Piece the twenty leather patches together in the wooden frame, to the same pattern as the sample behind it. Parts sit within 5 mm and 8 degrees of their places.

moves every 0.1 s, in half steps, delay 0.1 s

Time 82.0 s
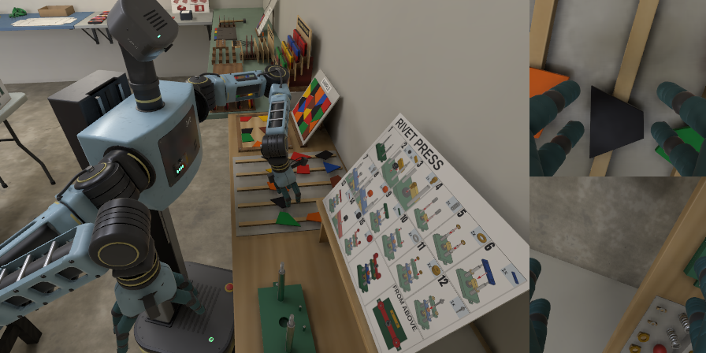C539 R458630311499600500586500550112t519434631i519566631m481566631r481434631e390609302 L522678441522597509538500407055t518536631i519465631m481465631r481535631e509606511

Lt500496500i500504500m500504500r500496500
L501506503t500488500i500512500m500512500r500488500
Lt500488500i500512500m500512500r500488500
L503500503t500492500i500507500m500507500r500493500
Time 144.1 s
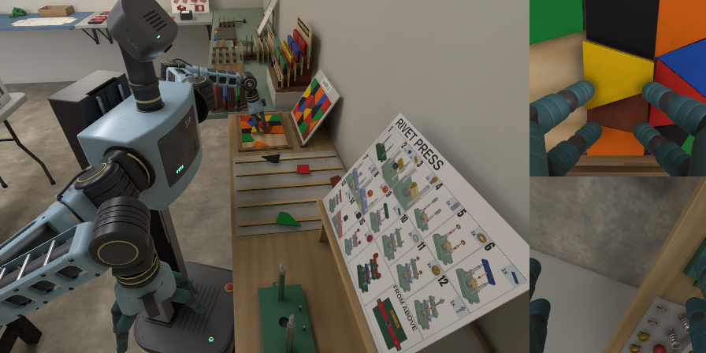C539 R458630312500600500586500550112t519434631i519566631m481566631r481434631e390609302 L496679562524597503488500599035t518526631i519475631m481479630r481521630e413608536

L503506497
L503506499
hold
L499502502
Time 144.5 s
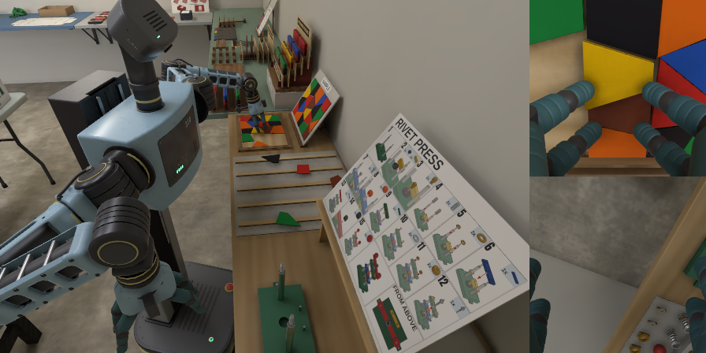C539 R458630312500600500586500550112t519434631i519566631m481566631r481434631e390609302 L496680562524597503489500599035t518526631i519475631m481479630r481521630e414608536

L499500502t501500500i500502499m500497500r500503500
L499498502t500505500i500496500m500491501r500509501
Lt500508500i500492500m500488501r500512501
Li500491500m500490500
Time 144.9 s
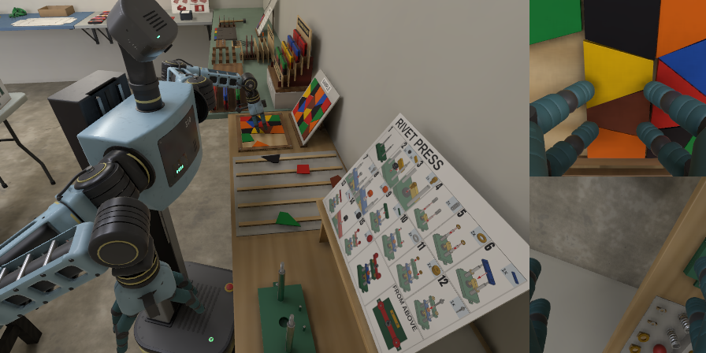C539 R458630312500600500586500550112t519434631i519566631m481566631r481434631e390609302 L496680562524597503489500599039t519528631i519474631m481474631r481526631e414608536

Li500494500m500494500r500506500
Lm500497500
hold
hold
L501488498
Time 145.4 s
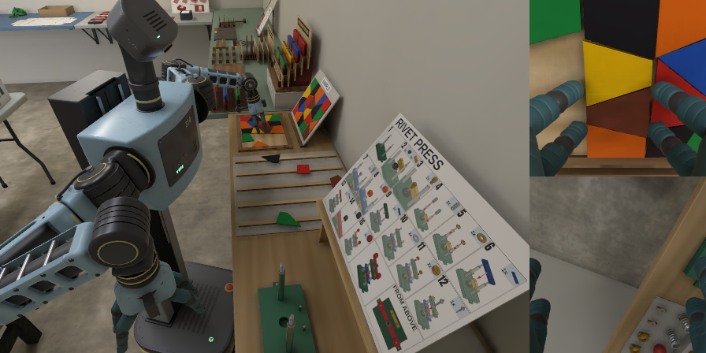C539 R458630312500600500586500550112t519434631i519566631m481566631r481434631e390609302 L496680562524597503489500599051t518534631i519466631m481467631r481533631e414608536

L506476492i500501500m500501500r500499500
L525468467t500497500i500506500m500506500r500494500
L550470437t500500501i500501500m500501500r500499500
L576480407t500496500i500505499m500505499r500495499
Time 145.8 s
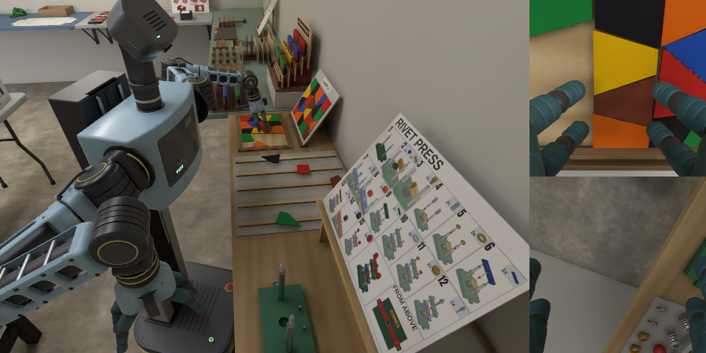C539 R457630312500600500586500550112t519434631i519566631m481566631r481434631e390609302 L498676560524597503489500599047t518532631i519469631m481469631r481531631e414607536

L592490386498498499500t500499500i500499500m500499500r500501500e571496533
L602496373e589504537
L605498367498498499500e604506537
L604498364e621506534
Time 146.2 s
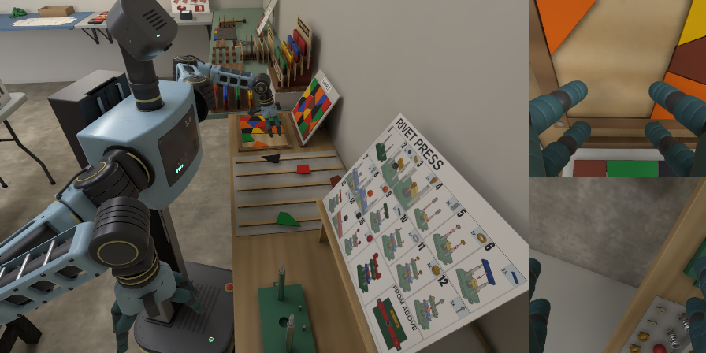C539 R458630312500600500586500550112t519434631i519566631m481566631r481434631e390609302 L513675542523597503488500599046t518531631i519469631m481469631r481531631e423606541

L602498364500498500500
L600498363
L598498362499496497500
L598498362
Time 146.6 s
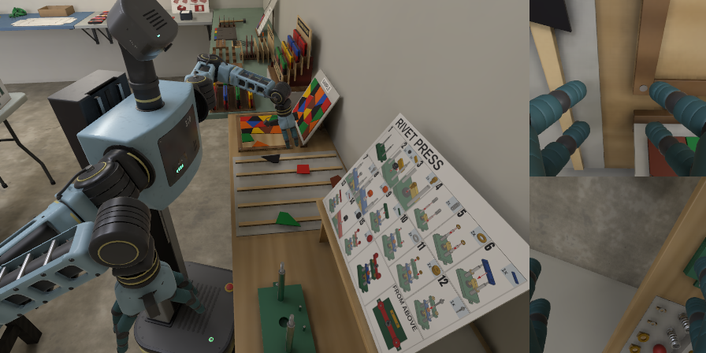C539 R458630312500600500586500550112t519434631i519566631m481566631r481434631e390609302 L530674520523597504487499599046t518531631i519469631m481469631r481531631e445606546

L597498361
L597498361498498499500
L595498360
L591498359498496499500e653486421
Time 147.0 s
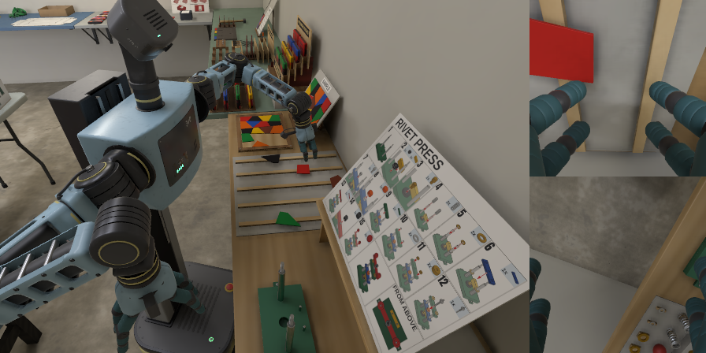C539 R458630312500600500586500550112t519434631i519566631m481566631r481434631e390609302 L547674497523597504485499599046t518531631i519469631m481469631r481531631e472605542

L589498358e638486406
L586498356e628488395
L585498354499498497500e615494385
L579498351e605502372
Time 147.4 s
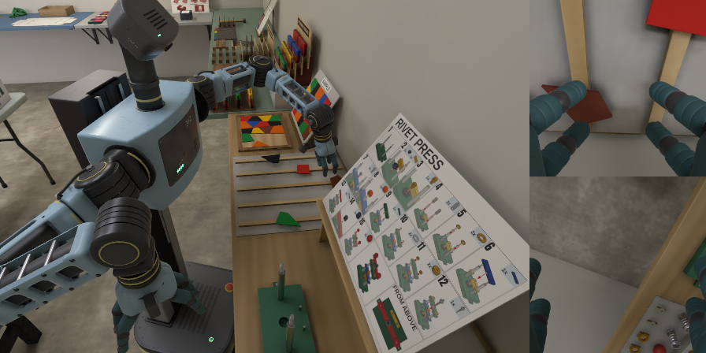C539 R458630312499600500586501550112t519434631i519566631m481566631r481434631e390608302 L560674477523597504483500599046t518531631i519469631m481469631r481531631e496602528

L575498350499498497500e591504363
L566498346
L557498346498498499500
L541502354
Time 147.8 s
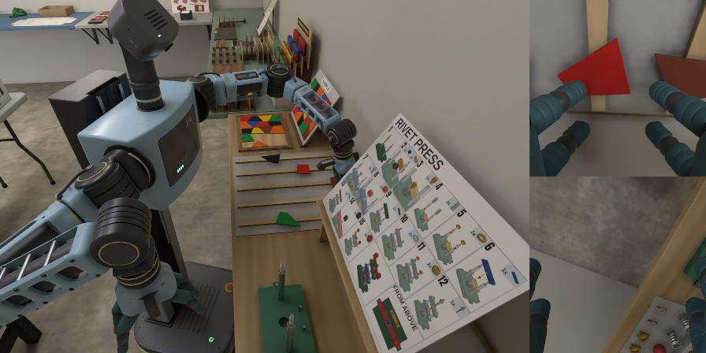C539 R458630312499600500586501550112t519434631i519566631m481566631r481434631e390609302 L574674449523597505482499598046t518531631i519469631m481469631r481531631e512603506

L527504370
L512510405
L504514441
L501512474
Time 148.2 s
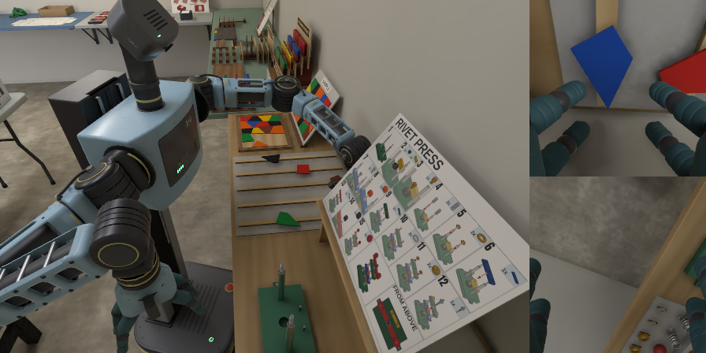C539 R458630311499600500586500550112t519434631i519566631m481566631r481434631e390609302 L578675428523597505482499598046t518531631i519469631m481469631r481531631e518605485

hold
hold
hold
hold
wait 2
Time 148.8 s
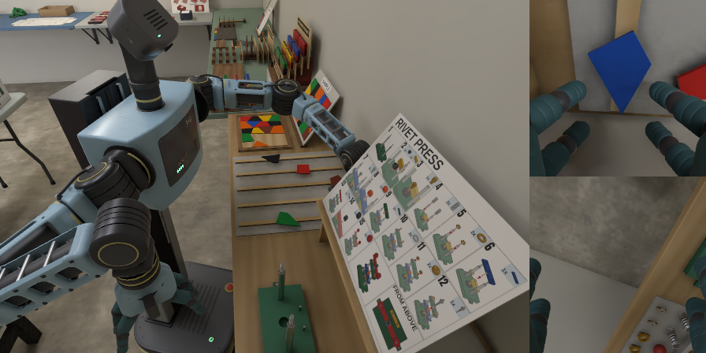C539 R458630311499600500586500550112t519434631i519566631m481566631r481434631e390609302 L579677426523597504482500598046t518531631i519469631m481469631r481531631e518606481

L498498505
hold
hold
hold
hold
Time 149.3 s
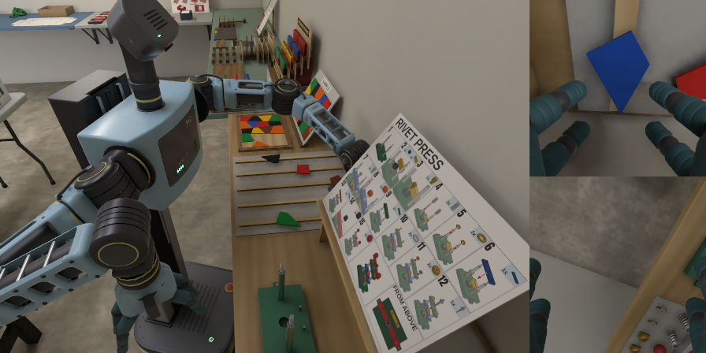C539 R458630311499600500586500550112t519434631i519566631m481566631r481434631e390609302 L578677426523597504482500598046t518531631i519469631m481469631r481531631e518606482

L501508507500498500500
L505520509
L505528509
L502528505
L499520502
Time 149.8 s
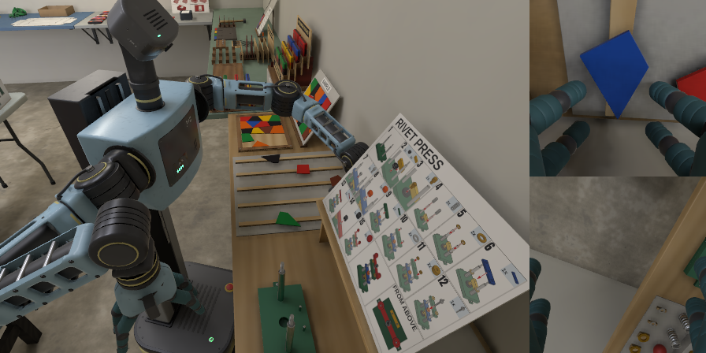C539 R458630311499600500586500550112t519434631i519566631m481566631r481434631e390609302 L579680427523597505481500598046t518531631i519469631m481469631r481531631e518608481

Lt500495500i500505500m500505500r500495500
L496502500
L495500502t500495500i500505500m500505500r500495500
L495498502t500495500i500505500m500505500r500495500
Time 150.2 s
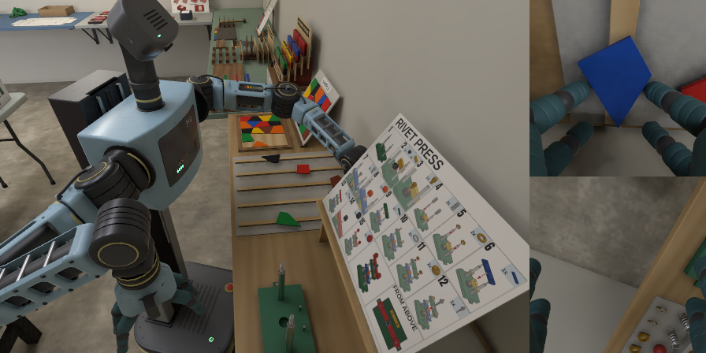C539 R458630311499600500586500550112t519434631i519566631m481566631r481434631e390609302 L579682427523597505481500598039t518527631i519472631m481472631r481528631e518609481

L497494503t500495500i500505500m500505500r500495500
L497484503t500499500i500502500m500502500r500498500
L496472509500502500500t500499499i500504499m500501499r500498499
L484462532500516500500
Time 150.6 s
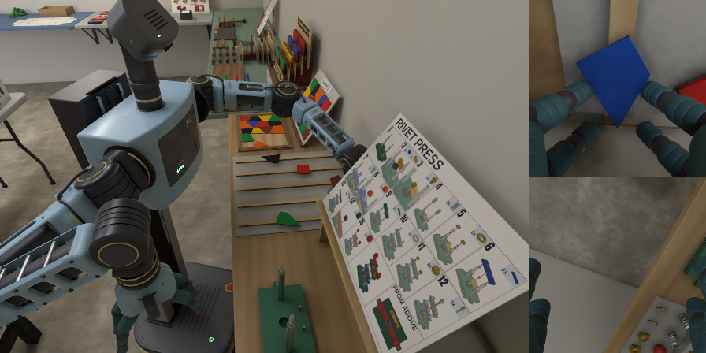C539 R458630311499600500586500550112t519434631i519566631m481566631r481434631e390609302 L579681427523597505481500598035t518525631i519474631m481477631r481524631e518609481

L470460563500534500500t500496500i500505499m500503500r500497500
L453468597500560500500t500496500r500498500
L438480621500582500500
L428490632500602500500e435486662
